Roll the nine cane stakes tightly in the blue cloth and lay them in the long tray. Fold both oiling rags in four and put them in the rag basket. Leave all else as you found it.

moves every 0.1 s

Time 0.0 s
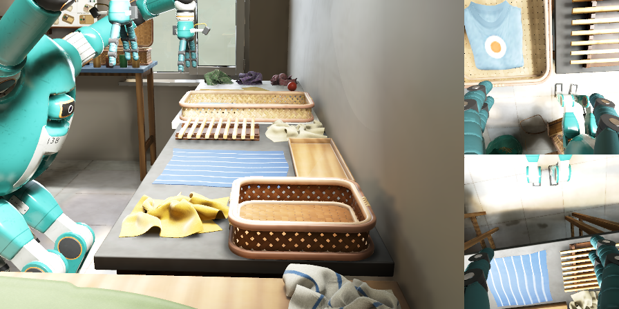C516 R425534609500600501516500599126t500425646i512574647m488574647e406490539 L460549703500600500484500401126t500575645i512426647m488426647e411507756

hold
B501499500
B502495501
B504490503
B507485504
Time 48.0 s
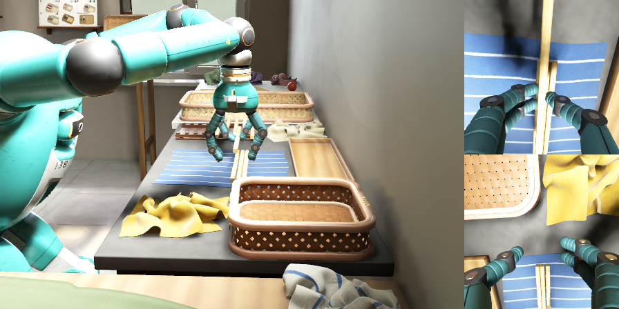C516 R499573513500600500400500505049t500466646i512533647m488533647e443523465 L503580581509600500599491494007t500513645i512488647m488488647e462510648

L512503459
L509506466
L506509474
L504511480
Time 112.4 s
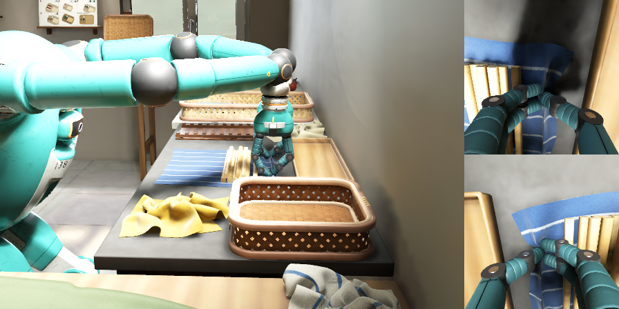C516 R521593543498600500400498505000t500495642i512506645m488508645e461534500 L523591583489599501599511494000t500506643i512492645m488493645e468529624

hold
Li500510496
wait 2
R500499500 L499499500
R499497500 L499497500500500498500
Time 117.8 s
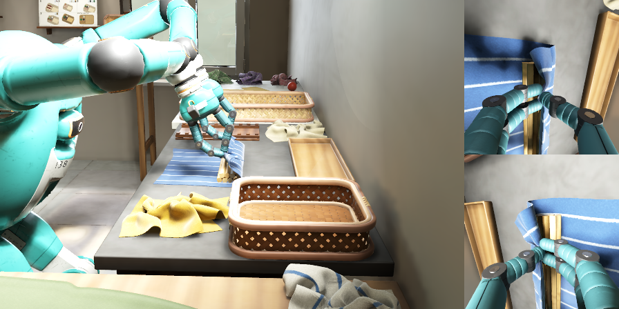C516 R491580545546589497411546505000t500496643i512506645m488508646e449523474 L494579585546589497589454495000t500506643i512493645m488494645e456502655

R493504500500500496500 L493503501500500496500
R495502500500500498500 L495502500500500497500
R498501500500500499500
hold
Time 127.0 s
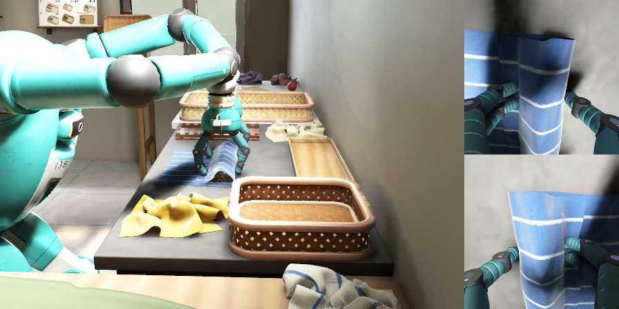C516 R491592547500600500400500505062t500461646i512539647m488539647e454531481 L494591584499600500600501494062t500539646i512461647m488461647e463514648

Rt500501500 Lt500493499i500506499m500505499
R501500500t500505500i500496500m500496500 L501500500t500489498i500509499m500509499
R501500500t500510498i500493499m500493499 L502500500i500508499m500508499
R502500500t500514497i500489498m500489498 Lt500491499
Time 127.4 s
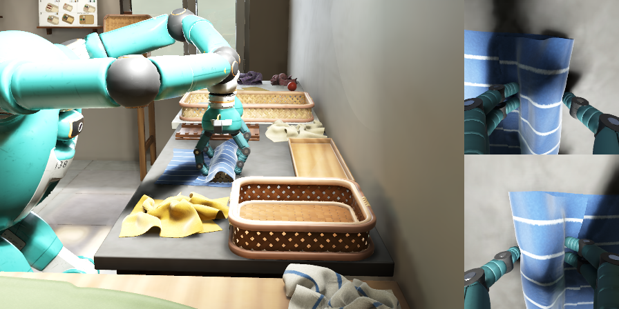C516 R492592547500600500400500505057t500463646i512538647m488538647e455531482 L494591584500600500600500494056t500536645i512463646m488463646e463513648

Rt500515497i500487498m500487498 L502501500t500495500i500505500m500505500
R502501500t500511498i500490499m500490499
R502501500t500506500i500494500m500494500 L502502500t500495500i500506500
R502502500t500505500 Lt500494499
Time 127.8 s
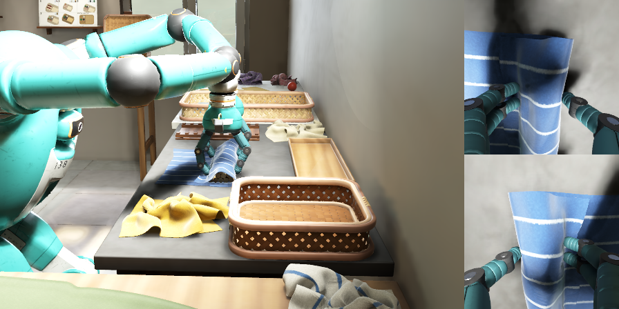C516 R492591547500600500400500505055t500465645i512537647m488537646e455531482 L495590584500600500600500494056t500535646i512463647m488463647e463514648

R502502500 L502502500t500495499
R502502500 L502502500
R503502500 L502502500
L502502500
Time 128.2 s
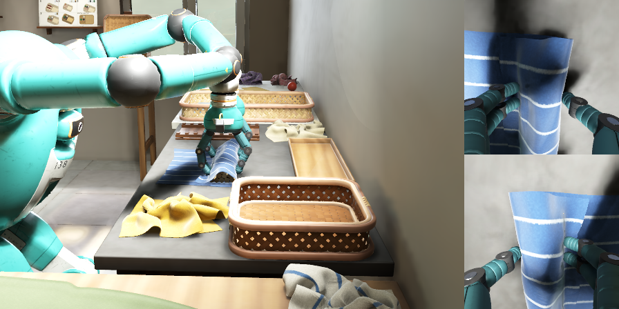C516 R493591547500600501400500505055t500465646i512537647m488537647e455531482 L495590584500600500600500494056t500535645i512463647m488463647e463514648

R502502500 L502502500
R502502499 L502502500
R502502499 L502502500
R502502500
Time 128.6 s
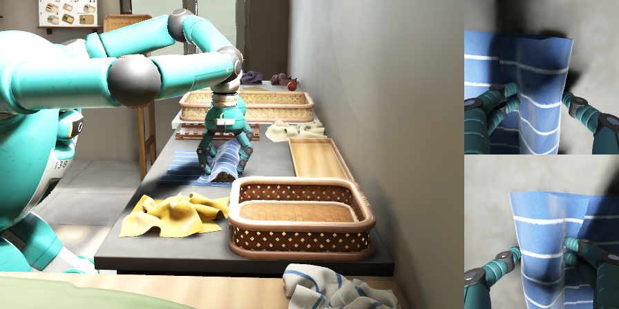C516 R493591547500600501400500505055t500465646i512537647m488537647e455531482 L496590584500600500600500494056t500535645i512463647m488463647e463514648

L501502500
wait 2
L501502500
R502502499
L501502500
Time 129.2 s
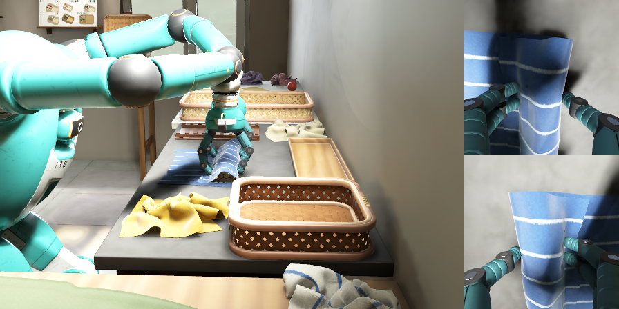C516 R494591546500600501400500505055t500465646i512537647m488537647e455531483 L496590584500600500600500494056t500536645i512463647m488463647e463514648

R501502500
hold
hold
R500501500499500497500 L500501500500500497500
R499500500499500494500 L499500500500500494500
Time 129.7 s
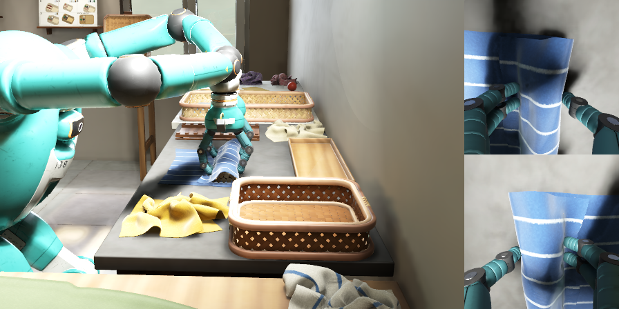C516 R494591547502600500400502505055t500465646i512537647m488537647e455531482 L496590584503600500600497494055t500535645i512463647m488463647e463514648

R499499500500501492500 L498499500500500493500
R499499499500501492500 L498499500500500492500t500493499i500506499m500506499
R498499499499500492500t500506499i500494499m500494499e496494493 L499499500500500491500t500492499i500507499m500507499
R498500500499500492500m500494499 L498499500499500492500t500492499i500507499m500507499
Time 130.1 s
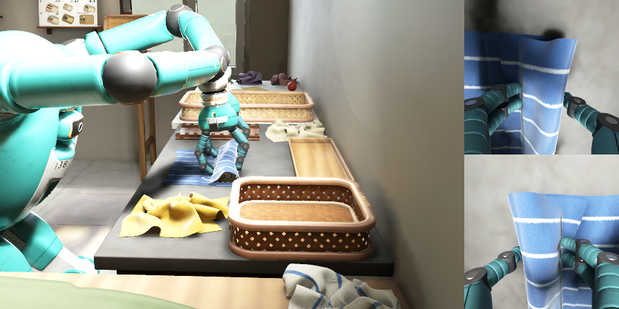C516 R493590546515599499401515505048t500468645i512533646m488533646e453529480 L496589584515599500599485494049t500532645i512466646m488466646e462511650

R498499500500500492500t500506499i500494499m500494499 L498498500499500492500t500492498i500508499m500508499
R498499500500500493500t500506499m500494499 L498499500500500493500t500492498i500508499
R499499500500500493500t500507498i500494499m500493499 L498500500500500493500t500492498i500508499m500507499
R499499500500500493500t500508498i500493499m500493499 L498500500500500493500t500493499i500507499
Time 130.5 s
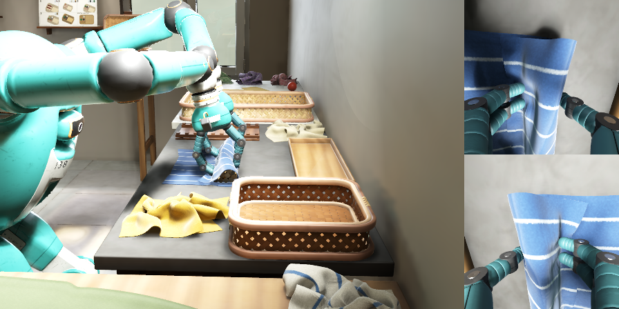C516 R492589547526597499404526505040t500472644i512530646m488530646e452528477 L495588584526597499596474495039t500527644i512471646m488471646e460508652

R498499500499500493500i500493499m500493499 L498500501500500493500t500496500i500504500m500504500
R498499500499500493500t500506500i500494500m500494500 L498499500500500493500t500498500i500503500m500503500
R498498500500500493500m500495500 L498499500500500493500t500497500i500504500m500503500
R498499500500500493500m500497500 L498499500499500493500m500503500e497493500
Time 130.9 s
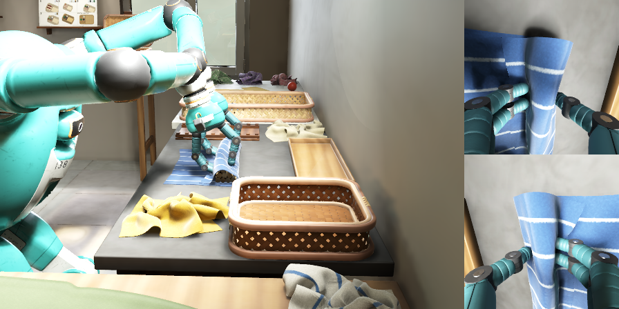C516 R492589547536593498407536505027t500479644i512523646m488523645e451527476 L494588584536593498593464495030t500523644i512475646m488475645e459506652

R498499500500500493500t500499500i500500501m500499500 L498499500499500493500t500499500i500502500m500501500
R498499500500500493500t500495501i500503501m500503501 L498498500500500493500t500504502i500499501m500498501
R498499500500500493500t500492502i500504501m500504501 L498499500500500494500t500506502i500497501m500497501
R498499500500500494500m500504501 L498499500500500495500i500497501m500497501
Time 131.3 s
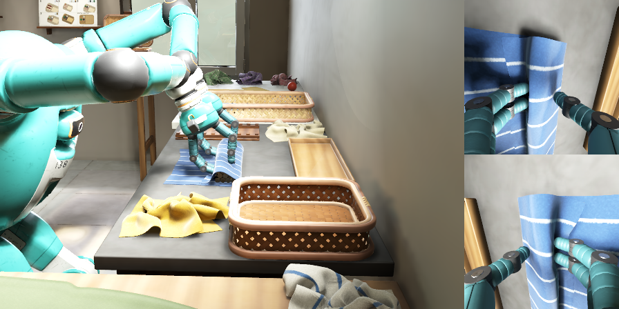C516 R491588547546589498411546505034t500474645i512525647m488525646e451527475 L493587584545589498589455495034t500526645i512475646m488474646e459504652

L499500500500500497500
Lt500502500
Ri500501500 L500500500t500501500i500499500
hold
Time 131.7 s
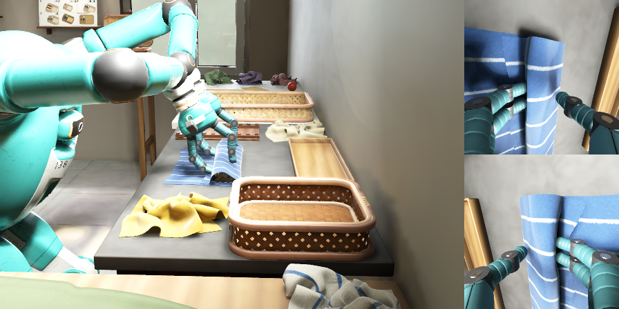C516 R491588547547588498412547505038t500472646i512527647m488527646e450528475 L493587584547588498588453495038t500528645i512473647m488473646e459504652

hold
hold
hold
R499499500 L499499500
